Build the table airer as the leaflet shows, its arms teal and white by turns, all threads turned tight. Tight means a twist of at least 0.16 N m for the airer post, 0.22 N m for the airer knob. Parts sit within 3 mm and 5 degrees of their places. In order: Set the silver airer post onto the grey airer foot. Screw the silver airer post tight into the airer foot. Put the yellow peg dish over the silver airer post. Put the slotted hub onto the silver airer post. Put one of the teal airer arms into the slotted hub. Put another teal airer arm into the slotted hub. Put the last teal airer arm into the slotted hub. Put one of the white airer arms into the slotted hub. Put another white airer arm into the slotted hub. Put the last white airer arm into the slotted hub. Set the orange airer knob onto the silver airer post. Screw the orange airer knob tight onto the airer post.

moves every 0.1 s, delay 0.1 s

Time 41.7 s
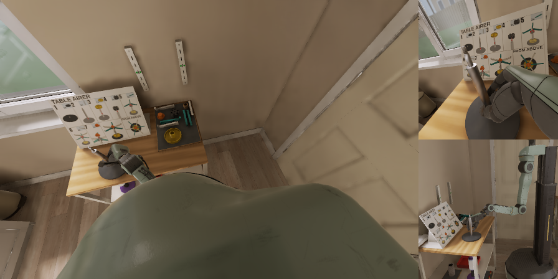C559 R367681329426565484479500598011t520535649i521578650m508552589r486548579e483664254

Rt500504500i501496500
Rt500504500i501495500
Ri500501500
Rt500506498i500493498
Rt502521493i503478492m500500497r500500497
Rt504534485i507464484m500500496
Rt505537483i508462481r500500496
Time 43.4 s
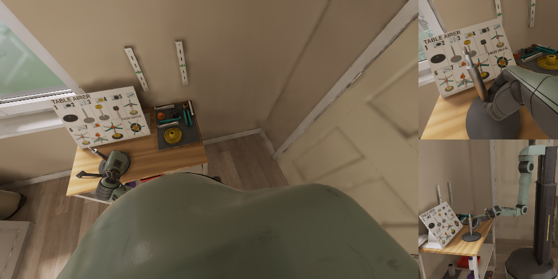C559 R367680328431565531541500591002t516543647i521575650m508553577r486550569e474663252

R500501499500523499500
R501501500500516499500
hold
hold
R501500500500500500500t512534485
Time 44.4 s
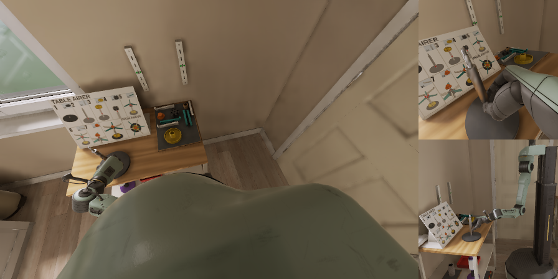C559 R367680327441565548563501578002t515542647i521574650m508554575r486551568e465661252

Rt513534485
hold
hold
R500500501t508521492i504475490
R500501502500501499500t501504499i500496499
R500501502500500499500t500499500i500501500
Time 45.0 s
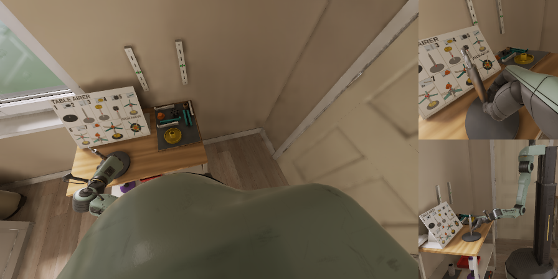C559 R367680327441565547563501578003t515541647i521574650m508554576r486551568e465661252

R500501502500499499500
Rt501500500
R500502501500499500500t501500500i500501500
R500501501500498500500t501497500i500504500
R502500500t503491501i499508500m500500502r500498505
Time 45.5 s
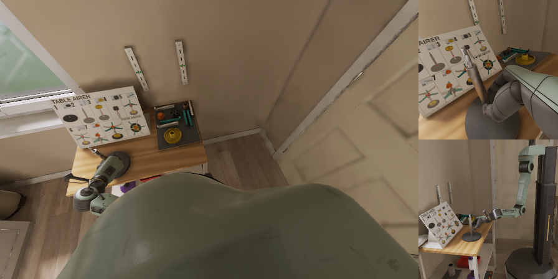C559 R367680327440566545561500580008t515538647i521577650m508554576r486551568e466661252

R508496494t504486501i498510499m500499507r500499506
R516492490500501500500t503486501i498510499r500499506
R525491495500502500500i499507500m500500507r500499506
R532493504500502500500m499500507r500499506
R540496518500502500500m499500506r500499504
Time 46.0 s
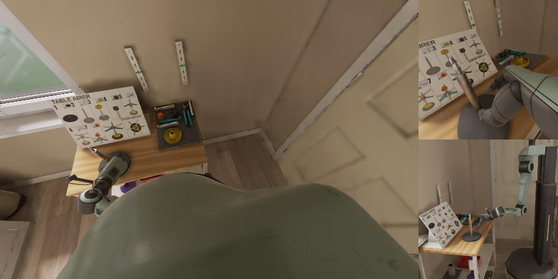C559 R378677326441566546562500578030t519522648i519590650m508553585r486549577e475663250

R547498530500502501500m500500503
R551498534501503501500m500500502r500500501
R552498534501503500500
R552499534
R552499534501502500500
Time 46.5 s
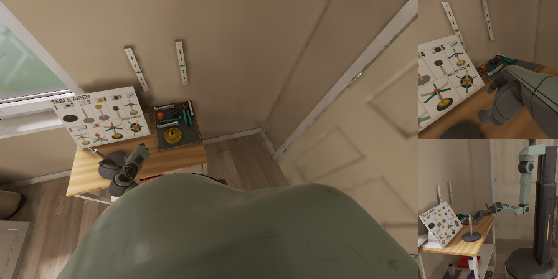C559 R406676343442566548564501576031t519522648i519591650m508552589r486549580e491665246

R551498534501502501500
R550498533
R549498533501502500500
R548498532
R546499531
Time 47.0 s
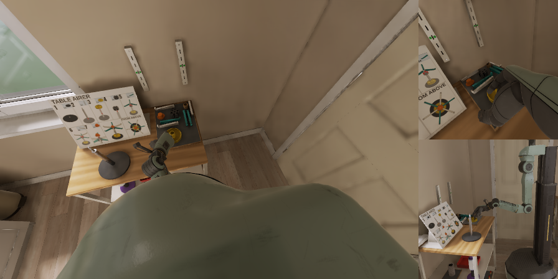C559 R433675361442565550566501575031t519522648i519591650m508552589r486549580e496665241

R543499529
R530504523
R515510515500502500500
R504510508
hold
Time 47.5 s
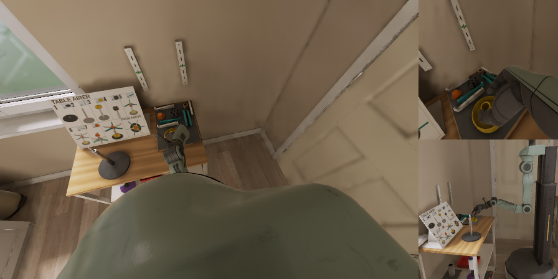C559 R447677372442564550567501575031t519522648i519591650m508552589r486549580e495665242

R500501500
hold
hold
R498508501
R496517503
R495522505
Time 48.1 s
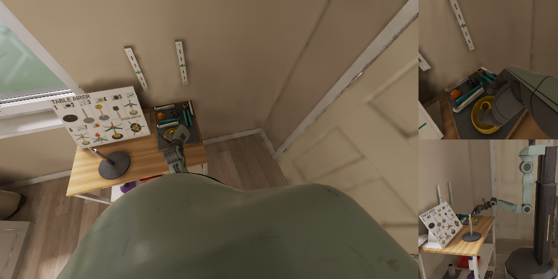C559 R447680372443565551567501574031t519522648i519591650m508552589r486549580e495665242

R494522505
R496515503
hold
hold
hold
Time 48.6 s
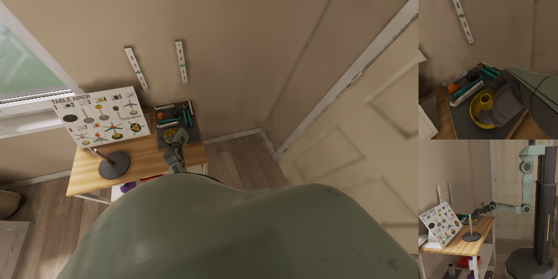C559 R445688374443564551567501574031t519522648i519591650m508552589r486549580e494665243

hold
Rt500502501i500497500
Rt500504501i500494500
Rt500505500
Rt500505500i500494500
Rt501505500i501494500
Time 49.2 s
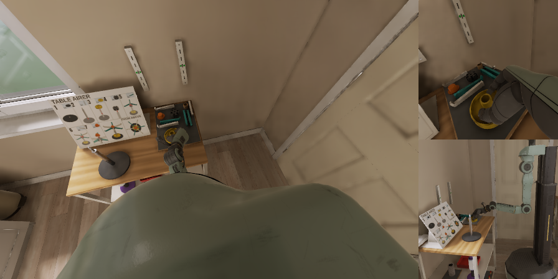C559 R445688374443565551567501574023t519526649i520585650m508552589r486549580e494665243

Ri501494500
Rt500505500i501494500
Rt500505500i500494500
Rt500505500i500494500
Rt501506498i501493498
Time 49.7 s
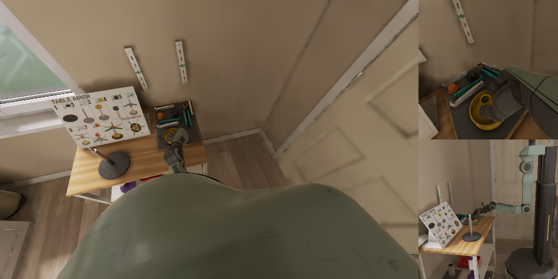C559 R445688374443564551567501574015t520531649i520578651m508552589r486549580e494665243

Rt501516496i502484495m500500497r500500497
Rt502525492i504476491m500500496r500500496
R500497500t502526492i504476491
R500487500t502527492i504475491m500500496r500500497
R499478499t503526492m500500496r500500497
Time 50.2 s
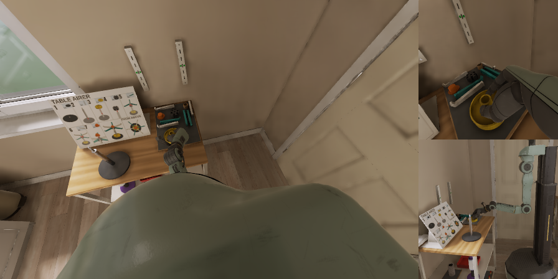C559 R445685374443564551567501574012t519533649i521576650m508552585r486549575e494665243

R495475497m500500496r500500497
R488473492m500500496r500501497
R476471483500499500500m500500496r500501497
R466470476
R460469472500499500500m500501497r500501497
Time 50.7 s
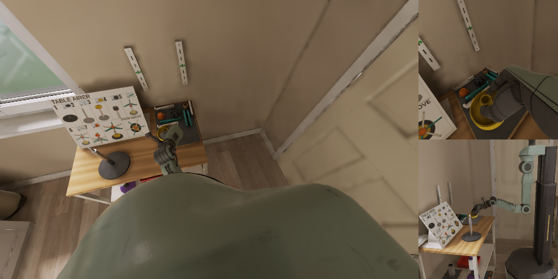C559 R435670367443564551567501574012t519533649i521576650m508553579r486550571e493665245

R457468470
R456467470500498500500
R456467470m500501499r500501498
R457467470
R457467470
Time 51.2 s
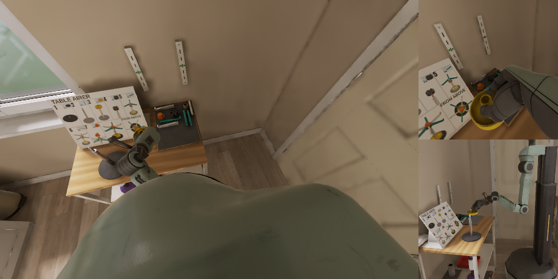C559 R411652350442564550566500575013t519533649i521576650m508554576r486551567e484664252

R456467470499498500500
R456467470
R458468471500498500500
R462473474
R470484480
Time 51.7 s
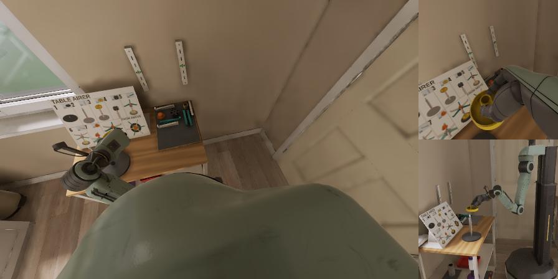C559 R389635334441564549565500576013t519533649i521576650m508554576r486551567e463659257

R480494487
R491499495
hold
hold
hold
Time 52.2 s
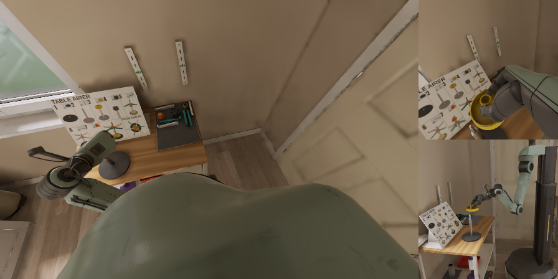C559 R383633331441564549564501577013t519533649i521576650m508554576r486551567e458658257

R490500497
R479501495
R473501495499500500500t504526492
R472501495
R476501495
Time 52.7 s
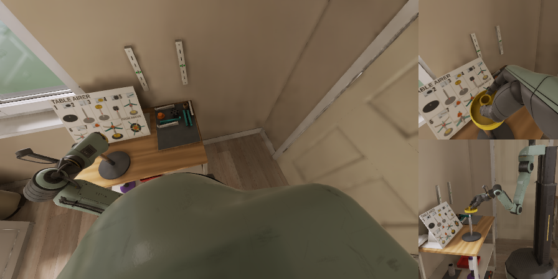C559 R372634329441565548564501576013t519533649i521576650m508554576r486551567e451655257

R481503495
R488509497
R496516499
R500520500
R501520500
